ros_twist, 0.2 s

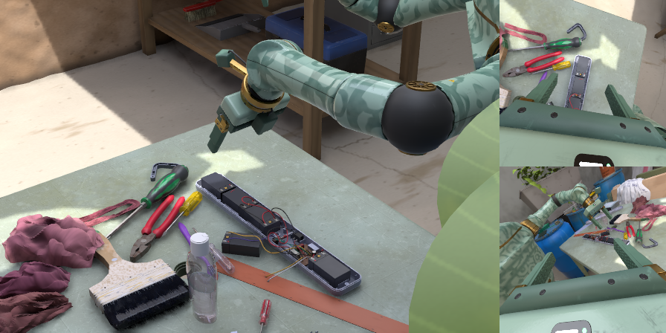R 551 -143 287, -15 98 -16, 97 11 -22, 110. L 604 224 158, 39 -37 -84, -68 -73 0, 90. Camera 351 1453 870, 16 -84 -53, -99 -17 -3

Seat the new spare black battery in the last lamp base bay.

finished: true
